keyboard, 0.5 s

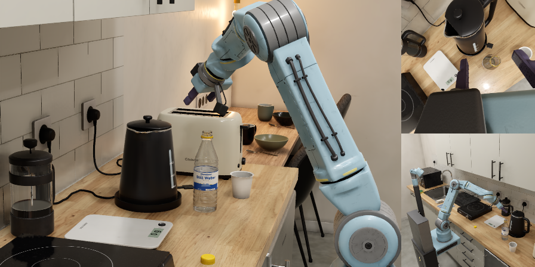R -18 270 1633, -51 70 50, 70 0 71, 72. Base. Camera 572, 1 21 98, 100 -3 0

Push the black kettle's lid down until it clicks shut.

> d1 s1
